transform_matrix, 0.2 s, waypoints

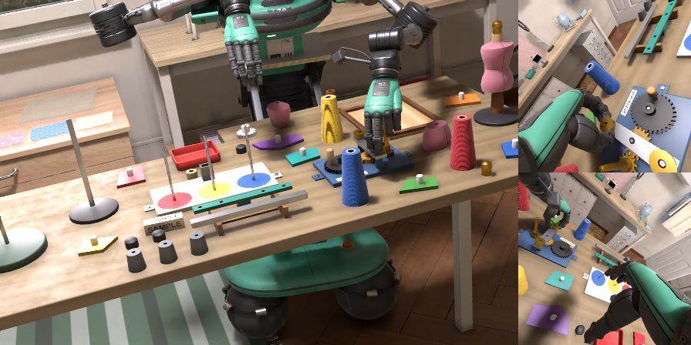R 452 -95 205, 1 -1 -100, 100 0 1, 96, tips 15 -12 123, 21 106 124, 4 106 125, -13 107 122, -28 104 102. L 663 131 67, 0 0 -100, -91 41 0, 20, tips 15 -30 124, 23 -65 125, 7 -66 125, -10 -41 61, -21 -40 55. Camera 2001 -186 671, -91 4 -42, 11 98 -14
right matrix: 0.004 1.000 0.012 0.452 1.000 -0.004 -0.006 -0.095 -0.006 0.012 -1.000 0.205; gripper: 0.096; thumb: 0.015 -0.012 0.123; index: 0.021 0.106 0.124; middle: 0.004 0.106 0.125; ring: -0.013 0.107 0.122; little: -0.028 0.104 0.102
left matrix: -0.406 -0.914 0.002 0.663 -0.914 0.406 -0.003 0.131 0.003 -0.003 -1.000 0.067; gripper: 0.020; thumb: 0.015 -0.030 0.124; index: 0.023 -0.065 0.125; middle: 0.007 -0.066 0.125; ring: -0.010 -0.041 0.061; little: -0.021 -0.040 0.055

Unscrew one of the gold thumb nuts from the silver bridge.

right matrix: 0.003 1.000 0.012 0.452 1.000 -0.003 -0.006 -0.095 -0.006 0.012 -1.000 0.205
left matrix: 0.040 -0.999 0.003 0.664 -0.999 -0.040 -0.005 0.131 0.005 -0.003 -1.000 0.067; gripper: 0.005; thumb: 0.017 -0.052 0.116; index: 0.022 -0.054 0.122; middle: 0.006 -0.053 0.120; ring: -0.010 -0.041 0.058; little: -0.021 -0.040 0.054
